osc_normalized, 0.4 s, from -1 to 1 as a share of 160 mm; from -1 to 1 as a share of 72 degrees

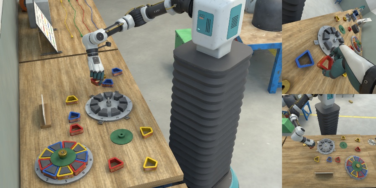R 369 -463 65, 10 -12 -99, 31 95 -8, 31, tips 15 14 124, 16 76 125, 6 44 67, -10 40 59, -21 40 53. Base. Camera 1367 843 1093, -59 -58 -57, -70 72 0

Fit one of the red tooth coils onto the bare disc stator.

[-0.042, 0.404, 0.052, -0.084, 0.061, -0.224, 0.65, 0.000, 0.000, 0.000, 0.000, 0.000, 0.000, 0.000, 0.000, -0.023, 0.001, 0.006, -0.014, 0.000, 0.001, -0.006, 0.000, 0.000, 0.000]
